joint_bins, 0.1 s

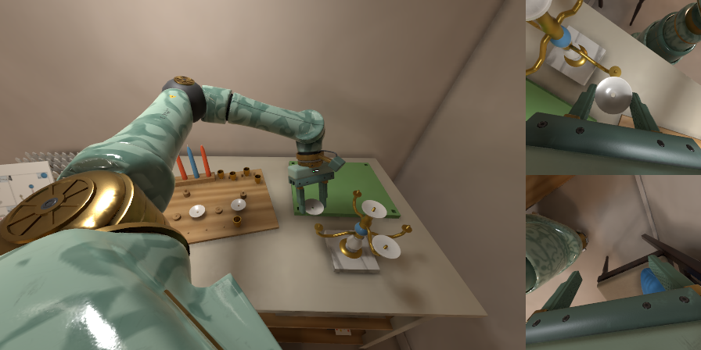R joints -2 8 25 114 139 139 72, 304 -399 772, 0 0 -100, 58 -82 0, 110. L joints 104 57 -111 101 140 -80 127, 444 239 976, -17 -40 -90, -93 36 2, 54. Torso joints 344. Base. Head 50 41. Camera 118 65 1388, 48 58 -66, 77 -64 0

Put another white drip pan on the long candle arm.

128 128 128 128 128 128 128 255 128 127 128 131 126 130 131 118 128 128 128 128 128 128
